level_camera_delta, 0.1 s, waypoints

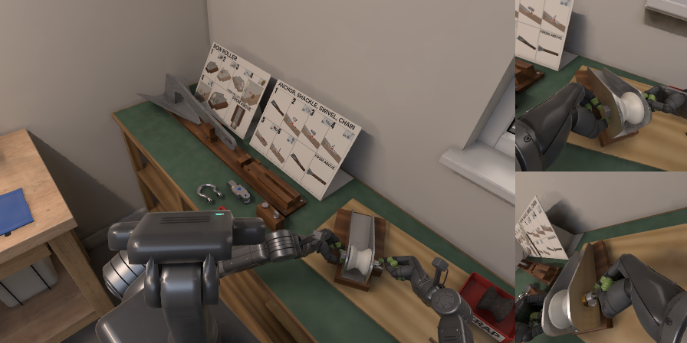R 368 864 542, -78 40 48, 60 26 76, 0, tips 21 44 80, 18 46 124, 6 43 74, -10 40 66, -22 39 60. L 251 860 556, 71 65 -25, -32 -1 -95, 5, tips 15 -34 122, 15 -64 124, 6 -45 62, -10 -42 56, -22 -42 51. Base. Camera 941, 1 69 73, 100 -1 0

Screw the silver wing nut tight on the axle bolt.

R500499501499501499500t500500500i498508502m500500500r500500501l500500500 L500500499500500500495t502477490i505528488m500500500r500500500l501501501 B500500500
